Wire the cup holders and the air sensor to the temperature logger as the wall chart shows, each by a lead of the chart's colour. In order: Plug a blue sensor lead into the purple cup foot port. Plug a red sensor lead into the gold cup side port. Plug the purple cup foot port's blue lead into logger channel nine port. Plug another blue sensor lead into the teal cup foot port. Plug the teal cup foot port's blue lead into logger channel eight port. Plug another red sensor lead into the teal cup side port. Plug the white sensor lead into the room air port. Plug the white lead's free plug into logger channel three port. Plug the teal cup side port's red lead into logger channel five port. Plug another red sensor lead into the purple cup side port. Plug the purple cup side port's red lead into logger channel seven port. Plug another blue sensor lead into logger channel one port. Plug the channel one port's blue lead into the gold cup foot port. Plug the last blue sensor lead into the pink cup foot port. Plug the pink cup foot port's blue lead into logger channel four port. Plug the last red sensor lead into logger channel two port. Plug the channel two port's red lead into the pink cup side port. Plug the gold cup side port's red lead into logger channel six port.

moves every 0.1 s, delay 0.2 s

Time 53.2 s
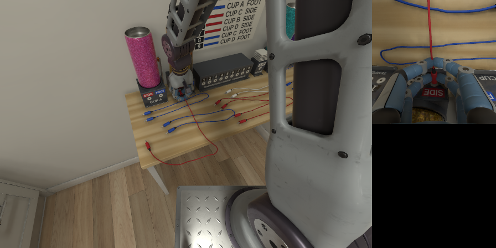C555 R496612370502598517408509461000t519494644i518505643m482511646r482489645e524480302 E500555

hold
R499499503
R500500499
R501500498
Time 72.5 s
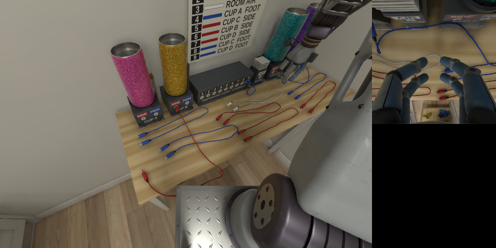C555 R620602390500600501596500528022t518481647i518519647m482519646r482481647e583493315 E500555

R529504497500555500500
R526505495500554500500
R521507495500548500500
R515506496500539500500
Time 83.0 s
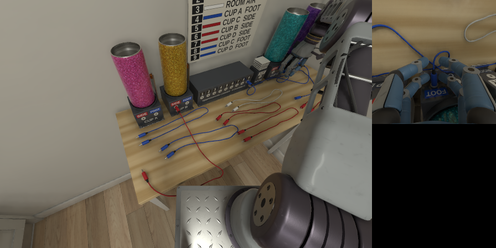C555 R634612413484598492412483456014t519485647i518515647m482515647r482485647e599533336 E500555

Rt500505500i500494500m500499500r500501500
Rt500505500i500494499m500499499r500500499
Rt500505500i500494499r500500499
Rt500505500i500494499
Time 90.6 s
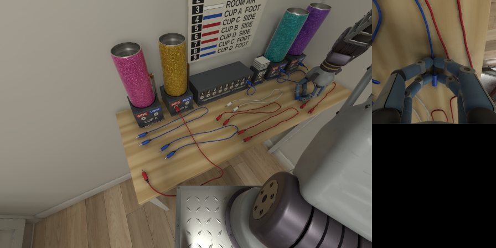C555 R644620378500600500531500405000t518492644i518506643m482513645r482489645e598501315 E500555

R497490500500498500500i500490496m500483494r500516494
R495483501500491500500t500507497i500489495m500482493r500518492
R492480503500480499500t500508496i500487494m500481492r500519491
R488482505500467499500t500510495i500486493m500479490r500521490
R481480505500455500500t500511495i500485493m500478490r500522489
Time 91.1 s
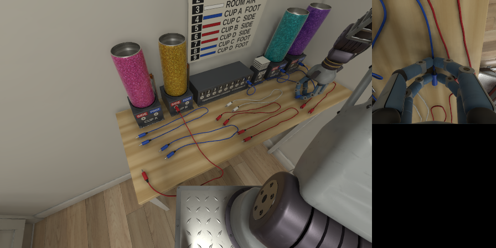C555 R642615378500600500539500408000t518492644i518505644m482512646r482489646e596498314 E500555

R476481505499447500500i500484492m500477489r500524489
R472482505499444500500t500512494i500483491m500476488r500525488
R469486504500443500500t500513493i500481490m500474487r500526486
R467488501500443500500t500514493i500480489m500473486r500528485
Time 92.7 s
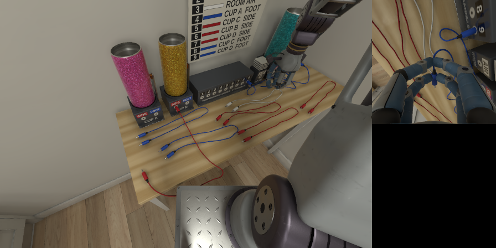C555 R595601375500600500471500596000t519493645i518504644m482511646r482490646e569480304 E500555

R480506496499443500500
R482508498500443500500
R484509501500444500500
R486511504500444500500
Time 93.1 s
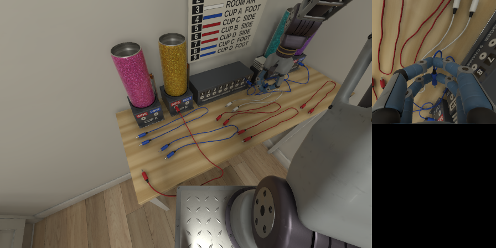C555 R586604373500600499412500547000t519494645i518504644m482511646r482490646e566479304 E500555

R487511506500449500500
R491511507500458500500
R492510509500471500500
R493510510500484500500
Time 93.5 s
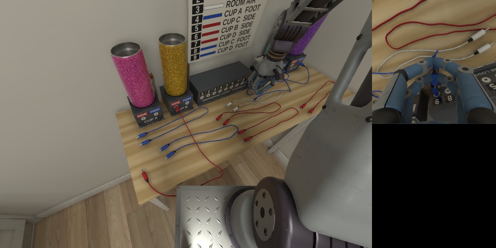C555 R581608374500600499403500475000t519494645i518504644m482511646r482490646e564481307 E500555

R494508508
R497504504
R499501501501500500500
hold
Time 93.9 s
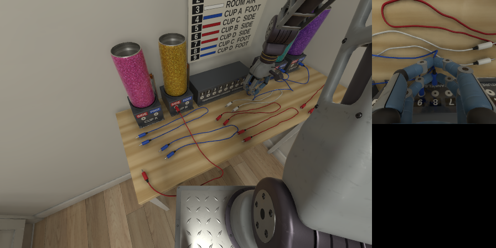C555 R578611378500600499410500456000t519494645i518504644m482511646r482490646e563483311 E500555

R500500500
hold
hold
R499499502501500501500
R499497503502501501500
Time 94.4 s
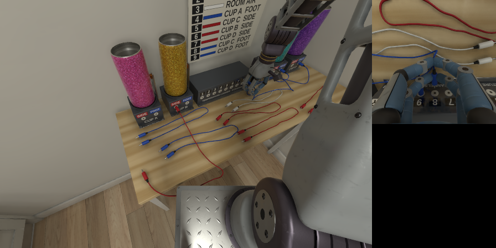C555 R578612378500600500410500456000t519494645i518504644m482511646r482490646e563483311 E500555

R498497505502501501500
R497499506
R497501506r500530483
R497500505
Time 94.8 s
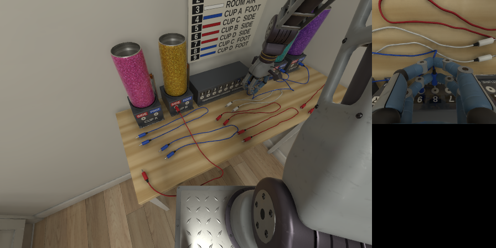C555 R577611379499600502410500457000t519494645i518504644m482511646r482490646e563483311 E500555

R497500505
R498500505
R499500504
hold
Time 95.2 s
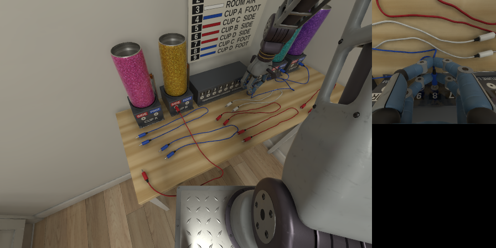C555 R576611381499600502410500456000t519494645i518504644m482511646r482490646e563484312 E500555

hold
hold
R498500503t500518490i500475485m500468482r500533481
R498500504t500520488i500473482m500465479r500535478
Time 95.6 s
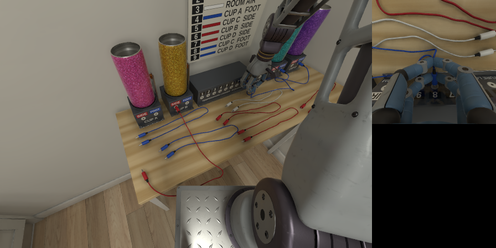C555 R576611382499600502410500456000t519494645i518504644m482511646r482490646e563484312 E500555

R497501506i500472482r500536478
R496500508m500465478r500536477
R495500510501500500500
R496499511
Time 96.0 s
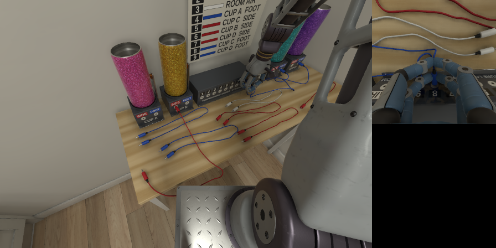C555 R575611383499600501410500456000t519494645i518504644m482511646r482490646e562485313 E500555

R497500508
R497500506
R499500502
R502500498
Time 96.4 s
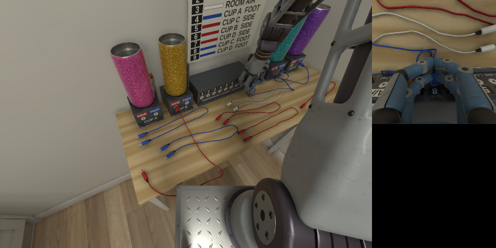C555 R575611384499600502410500456000t519494645i518504644m482510646r482490646e562485314 E500555

R502501497
hold
hold
R500500499
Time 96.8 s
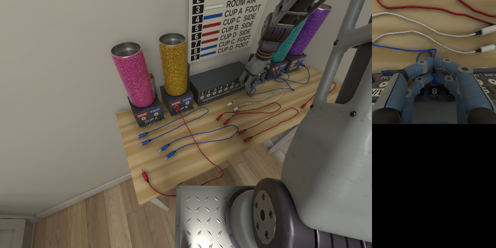C555 R575611383499600503410500456000t519494645i518504644m482510646r482490646e562484313 E500555

hold
Rt500518489i500476484m500468481r500533480
R500500500t500507496i500489494m500482491r500518491
Rt500494501i500507501m500500499r500500498
R500500500t500489502i500513503m500506501r500493500
R500497498500502500500m500507501r500493500
R499490495500505500500m500506501r500494501
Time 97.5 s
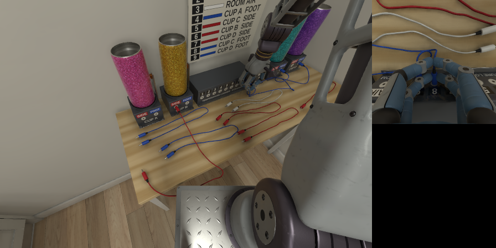C555 R575611384499600503410500456004t519489645i518509644m482513646r482487646e562484313 E500555

R497485492500513500500
R493487490499525501500t500497500i500504500m500503500r500498500
R488490488499536501500i500503500m500501500
R484492487499544501500r500499500
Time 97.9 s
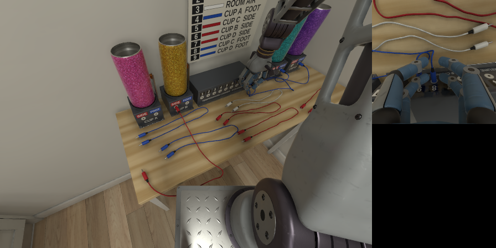C555 R574606381499600502404500474019t519482647i518517647m482519647r482482647e561481309 E500555

R481492486500548501500
R481494487499550502500
R480495487499550502500
R480497488499550501500
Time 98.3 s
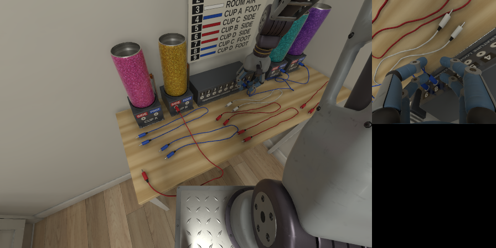C555 R567603375499600502407498537023t519480646i518519647m482519647r482481646e558478303 E500555

R480497489499550501500
R480498490499550501500
R481499490500550502500
R481499490500549501500
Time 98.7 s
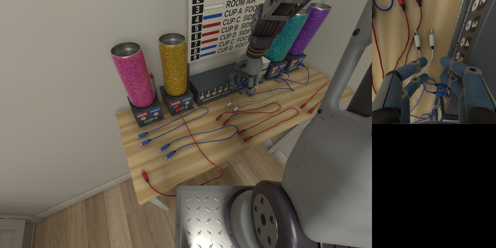C555 R559602371499600501453499588023t519480646i518519647m482519647r482481646e554475300 E500555

R483499490499550501500
R484499491499550501500
R486500490500551501500
R486501490500551501500
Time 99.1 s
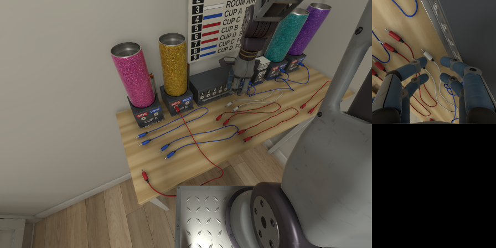C555 R552602367500600501520499598023t519480646i518519647m482519647r482481646e551474297 E500555

R488501489500551501500
R489501488499551501500
R490501487499552501500
R491502486500552501500
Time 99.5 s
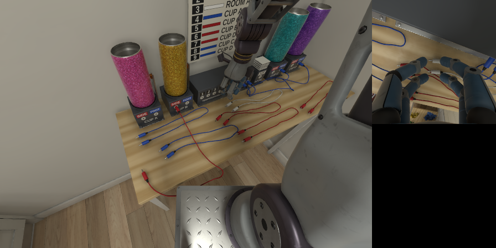C555 R547602362500600501579499561023t519480646i518519647m482519647r482481646e549472294 E500555

R492503486500552501500
R493503485500552501500
R494504485499552500500
R494504484499552500500
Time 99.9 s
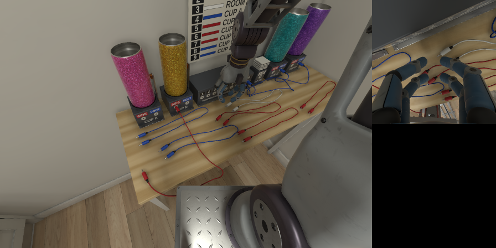C555 R543603356500600501600501493023t519480646i518519647m482519647r482481646e547471291 E500555

R495506485499549500500
R496506487500542500500
R497508491500531500500
R498509494500519500500
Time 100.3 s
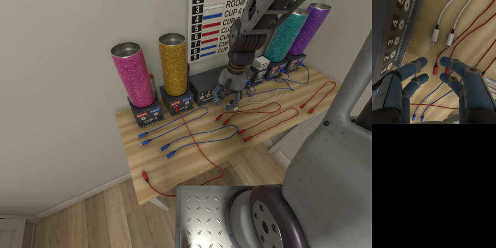C555 R541605350500600500574500432023t519480646i518519647m482519647r482481646e547470289 E500555

R499508496500509500500
R499505498
hold
hold
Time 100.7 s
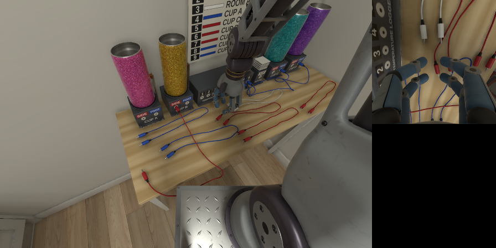C555 R541608348500600500560500420023t519480646i518519647m482519647r482481646e546471290 E500555

hold
R500504501495497497500
R499509501489493492500
R498513501485489488500
R498512500484488485500
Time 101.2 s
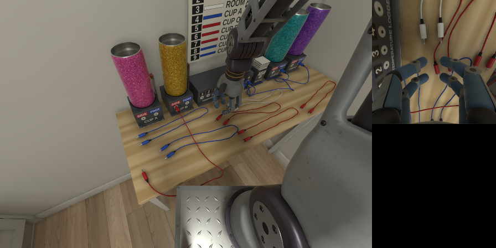C555 R541608349502600498561498421023t519480646i518519647m482519647r482481646e546471291 E500555

R499514500487490487500
R499515500491493491500
R500515499
R499513500t500501500i500498500m500498500r500502500
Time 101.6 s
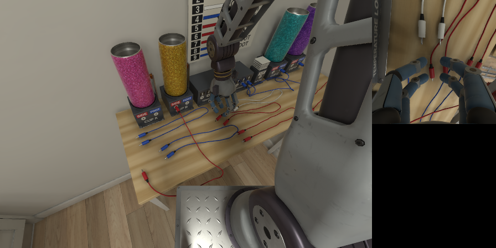C555 R541614348523595479570469435023t519480646i518519647m482519647r482481647e538480306 E500555

R499508501504500505500t500502499i500497499m500496498r500503499
R498505502509500510500t500507498i500489496m500488496r500511496
R498504502512500513500t500511496i500481492m500480492r500518493
R497503502512500513500t500511496i500482492m500482492r500518492
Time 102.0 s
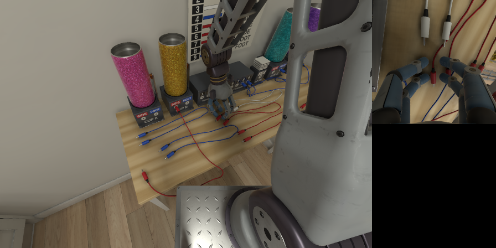C555 R540618348521596480572471436017t519485645i518517646m482516646r482484646e539480307 E500555

R498502502511500512500t500494503i500508504m500507503r500493503
R499503501510500511500t500493504i500510506m500506503r500493503
R501504500507500507500t500497504i500506505r500494503
Rt500501500i500498500m500494498r500504499
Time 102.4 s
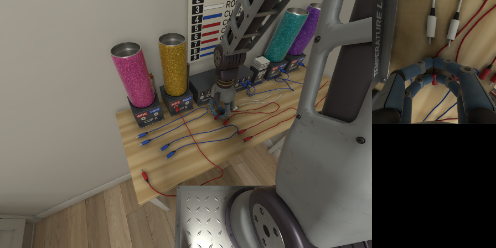C555 R539619350504600496575494434004t519488645i518508643m482514645r482488645e544476301 E500555

R502504499t500506497i500494498m500490496r500511496
Rt500508497i500492497m500488496r500513496
Ri500492498m500489496r500512496
Rt500504499i500493498m500488496r500513496
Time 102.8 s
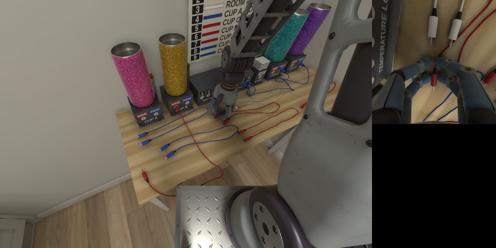C555 R539619349500600500575500433000t519491644i518506643m482512645r482488645e545476300 E500555

Rt500505498i500491497m500486495r500515495
R499502500i500492497
R499499500t500500499i500499499m500492497r500508497
R500496500t500493501i500509502m500502500r500498500
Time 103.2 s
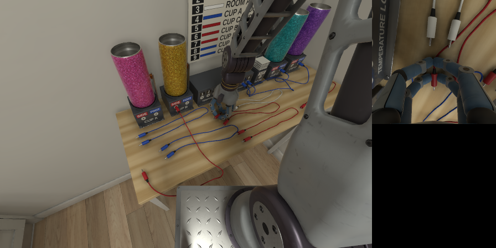C555 R539619349500600500575500433000t519493644i518505643m482512645r482488645e545476300 E500555

Rt500489502i500514503m500507501r500493501
R500498500t500494502i500510503m500503501r500496501
R500501500t500497501i500506502m500503501r500496501
R500502500t500501501i500498501m500498501r500502501
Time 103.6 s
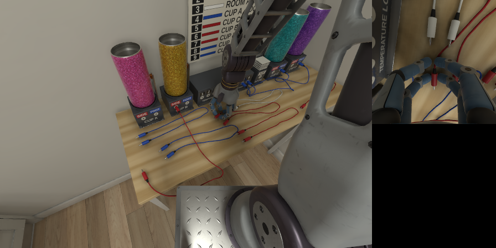C555 R539618349500600500575500433014t519484646i518514645m482516646r482485646e545475299 E500555

Rt500504500i500496500m500495500r500505500
hold
Rt500504499i500494498m500493498r500507498
Rt500510496i500485494m500485494r500515494
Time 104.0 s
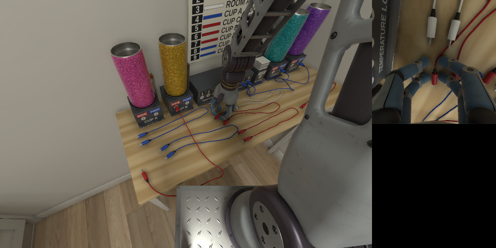C555 R539619349500600500575500434012t519486646i518514647m482514647r482486647e545475300 E500555

Rt500515494i500478490m500478489r500523489
Rt500511495i500484492m500480490r500520490
Rt500495502i500508503m500500501r500499500
Rt500494503i500510504
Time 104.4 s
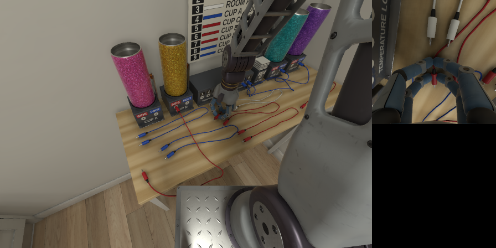C555 R539619349500600500575500433000t519494644i518504643m482511646r482489646e545475300 E500555

Ri500508503
Rt500498501i500503502r500501500
Rm500499499
Rt500504500i500497500m500498499r500501500
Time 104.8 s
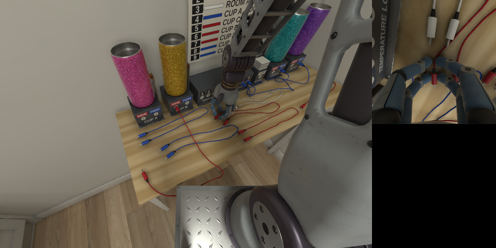C555 R539619349500600500575500434009t519488647i518512647m482513647r482487647e545475300 E500555

Rt500505500i500494499r500500499
Rt500505500i500494500m500499500r500500499
Rt500506500i500494500r500501500
R501496501t500506500i500494500r500500501
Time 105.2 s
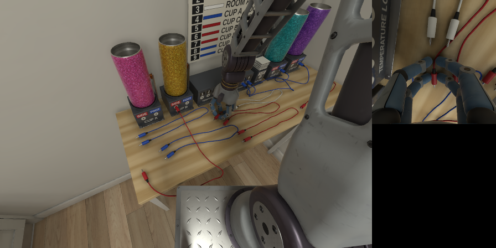C555 R539619349500600500575500434001t519492647i518509647m482513647r482487646e545475300 E500555

R502488502500499500500t500506499i500493499r500499500
R505482504500493500500t500505498i500492497m500494498r500505499
R507480506500482500500t500513493i500481490m500483493r500517493
R511481511500469499500t500520488i500471482m500474486r500526487
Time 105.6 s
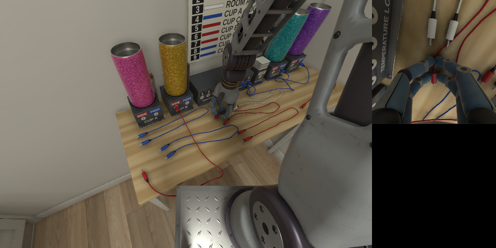C555 R540616350500600500576500434000t519495648i518508649m482512647r482486647e545474297 E500555

R516482515500459499500t500523486i500468479m500475485r500525485
R521482518500452498500t500521487m500477486
R525484519500450498500i500469480r500523487
R527487519500449498500m500478487
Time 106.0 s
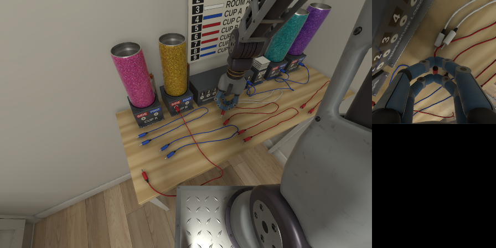C555 R545608355500600500597500475000t519497647i518506647m482504644r482494644e548472294 E500555

R529490519499449498500
R531491519499450498500
R533493519499450498500
R534494518499450498500
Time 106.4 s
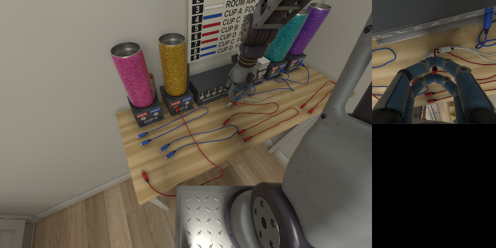C555 R556603363502600501590498544000t519496647i518506647m482504644r482494644e552473296 E500555

R535496517499450498500
R537497517499451498500
R539499516499451498500
R540500516498451497500
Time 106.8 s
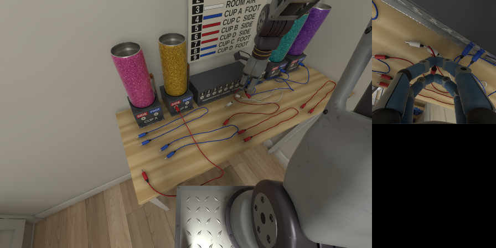C555 R570601370503600502541497591000t519496647i518506647m482504644r482494644e558475299 E500555

R541501517498451497500
R541502517498450497500
R542503517498450498500
R542504518498450498500
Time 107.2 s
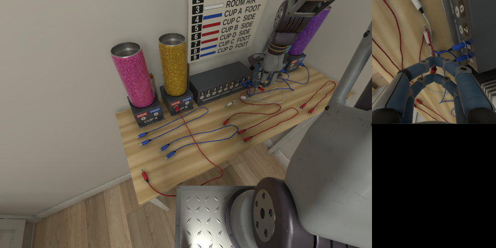C555 R586601377505600502474499597000t519496647i518506647m482504644r482494644e565479305 E500555

R543506519498451497500
R543506519498450497500
R542508520498449497500
R540509521497449497500
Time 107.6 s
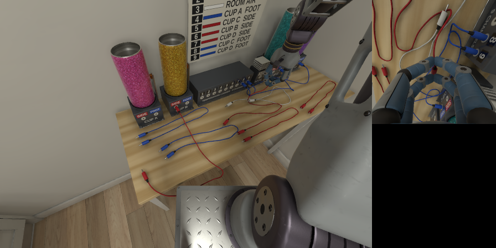C555 R603603384506600503419503558000t519496647i518506647m482504644r482494644e574486311 E500555

R537510522497449496500
R532511522497452497500
R524511519498459497500
R514510517499470498500
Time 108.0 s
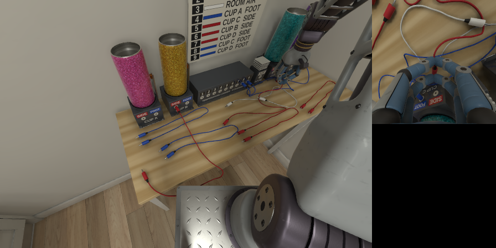C555 R619607393507600503401507491000t519496647i518506647m482504644r482494644e582495319 E500555

R506509515499484498500r500522487
R502509511500494499500
R500505506
Rt499519488
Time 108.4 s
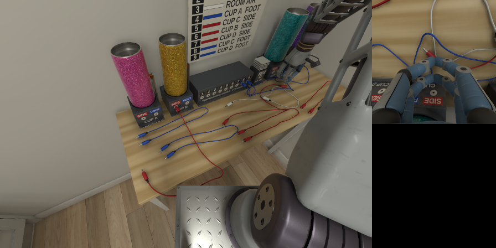C555 R624611400508600504410509456000t519497646i518506647m482504644r482494644e585501323 E500555

R500500500500500500500
R500500500t500517490i500472483m500481489r500519489
Rt500510494i500482490m500490495r500510495
R500499500t500505496i500489494m500496498r500503498
R499493499500504500500t500501497i500495495m500501499r500500499
R499486499501509501500t500491499i500506499m500509501r500492501
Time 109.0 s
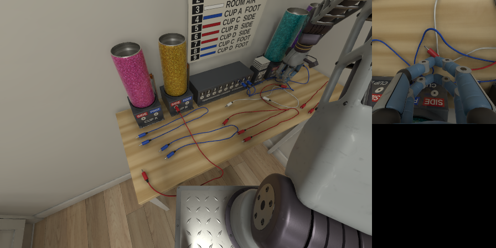C555 R624611401508600504411509456000t519495646i518506647m482504644r482493644e585501324 E500555

R498483498501519502500t500484500i500515500m500515502r500487502
R498485496502530502500t500485501i500516501m500514502
R496489494502542503500t500492501i500511501m500509502
R496491494502550503500i500504501r500497501
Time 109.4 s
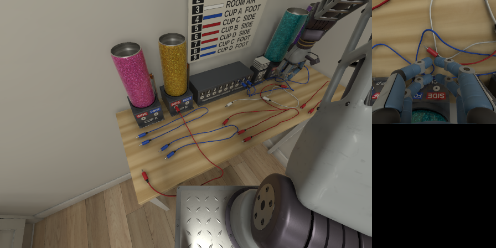C555 R624606400507600504404508473015t519483645i518514646m482515645r482484645e584499321 E500555

R497495495502553504500m500501501
R497497496502554504500t500501500i500499500
R498501497502554503500m500499500r500501500
R499503499501554503500
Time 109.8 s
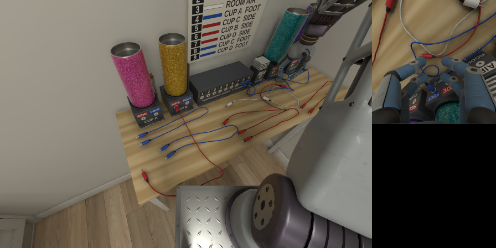C555 R622603398505600503408503540027t519479646i518521647m482521647r482479647e584497320 E500555

R500505500501554503500
R501507500501554503500i500499500
R502508501500552503500t500501501m500499500
R503508502500548502500
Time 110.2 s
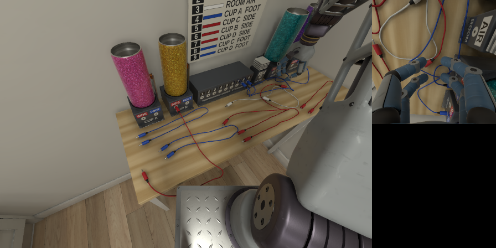C555 R622604398503600501461500592025t519479646i518520647m482520647r482480647e584498321 E500555

R503507502500538501500t500501500
R502506502500526501500
R502504501500514501500
hold
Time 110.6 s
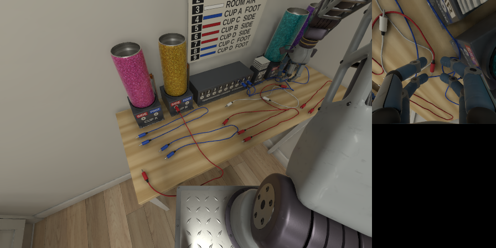C555 R623608398501600500521500598023t519481647i518520647m482519647r482480647e586501323 E500555

hold
hold
R499509500500499500500t500502500i500497500m500498500r500503500
R498519500500498500500t500504499i500492498m500492498r500507498
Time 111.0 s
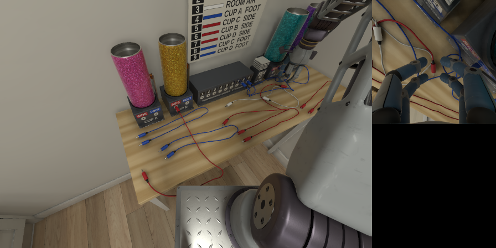C555 R623608398500600500528500596023t519481646i518520647m482519647r482480647e586501323 E500555

R498526500t500501500i500498500m500498500r500501500
R499524499t500502500i500497499m500496499r500503499
R500520499500499500500t500508497i500489496m500489496r500511496
R500514500t500502501i500498501m500498501r500502501
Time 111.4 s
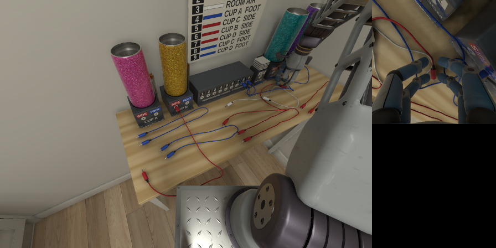C555 R623617398500600500527500596016t519483646i518515646m482515646r482484646e587504325 E500555

R500508500t500502501i500499501m500499501r500501501
Rt500499501i500501501m500499500r500501501
Rt500508497i500486494m500485494r500513496
Rt500515493i500476488m500475487r500523489
